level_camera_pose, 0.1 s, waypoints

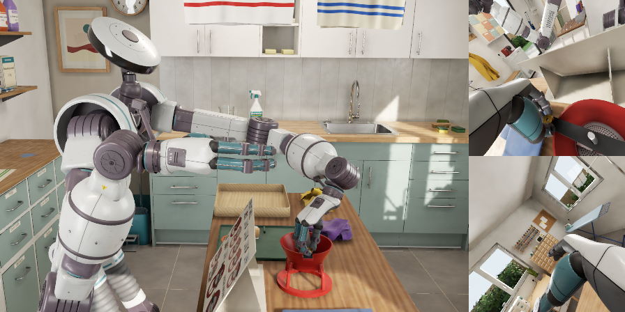R 27 219 881, 87 6 50, 50 -3 -87, 119, tips 21 -14 152, 30 130 154, 6 130 155. L 234 632 1287, 0 100 -2, 76 1 65, 16, tips 23 -39 153, 33 -77 154, 9 -75 155. Base. Camera 1612, 0 26 97, 100 -1 0
R507555470587506550550497413119t500500500i500500500m500500500 L559658572500600498576501565016t500500500i500500500m500500500 B500500500

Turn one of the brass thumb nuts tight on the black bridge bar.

R506555470587506550550497413119 L558658571499600500598501521001t498490497i499504499m500505498
